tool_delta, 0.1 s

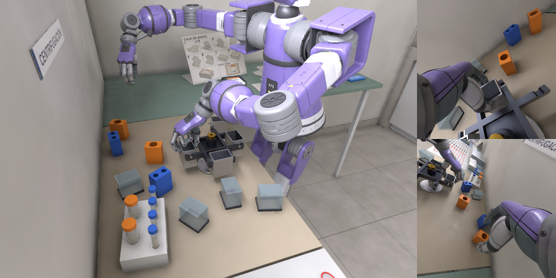R -317 406 1044, 0 100 0, -10 0 -99, 51, tips 15 14 124, 24 80 125, 7 80 126, -10 40 66. L -77 543 750, 2 100 -2, 94 -1 33, 43, tips 15 -18 124, 24 -76 125, 6 -76 125, -11 -43 56. Base. Camera 657, 0 56 83, 100 0 0

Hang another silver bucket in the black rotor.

R500500500500500500501t500499499i500500500m500500500r500500500 L500500498500500500501t500501500i500498500m500499500r500500500 B500500500
